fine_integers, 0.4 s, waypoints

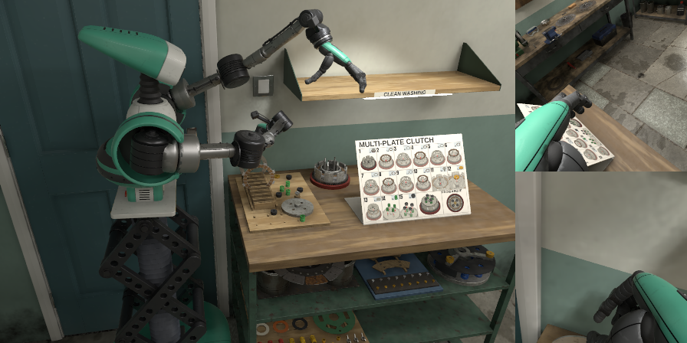R 383 303 167, -41 20 -89, 8 98 18, 3, tips 15 34 124, 16 60 126, 6 43 74, -10 40 66, -21 40 59. L 564 -85 493, -19 -22 -96, -91 41 9, 96, tips 15 34 108, 22 -127 109, 4 -128 111, -12 -128 106, -30 -122 87. Base. Camera 143 -1204 801, 15 88 -44, 99 -17 0
38330,30280,16705,-523,-26959,-2696,312,1512,3360,12444,1605,6008,12565,634,4337,7437,-973,4017,6578,-2099,3952,5901,56444,-8519,49312,15675,-23925,1137,9600,1467,3395,10824,2151,-12710,10907,376,-12813,11062,-1243,-12833,10642,-2963,-12173,8741,0,0,0

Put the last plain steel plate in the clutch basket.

38396,30362,12981,-529,-26966,-2701,311,1494,3320,12445,1586,6060,12562,630,4364,7381,-981,4028,6522,-2148,3954,5832,56454,-8506,49302,15677,-23925,1137,9600,1463,3388,10825,2149,-12712,10903,378,-12826,11057,-1289,-12790,10683,-3017,-12333,8513,3,4,2
